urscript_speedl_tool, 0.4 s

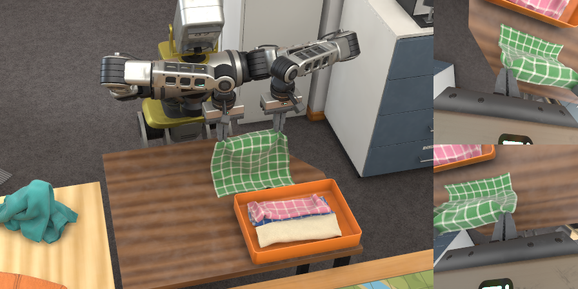R 42 1194 1352, 0 100 0, -96 0 -28, 2. L 210 1195 1399, 0 100 0, -96 0 -28, 2. Base. Camera 2164, 1 67 74, 100 -2 0

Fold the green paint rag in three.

speedl(in_tool([-0.050, 0.000, 0.054, 0.00, 0.00, 0.00]), a=5) # right
rq_move(253) # right
speedl(in_tool([-0.050, 0.000, 0.054, 0.00, 0.00, 0.00]), a=5) # left
rq_move(255) # left
set_base([0.000, 0.000, 0.000])
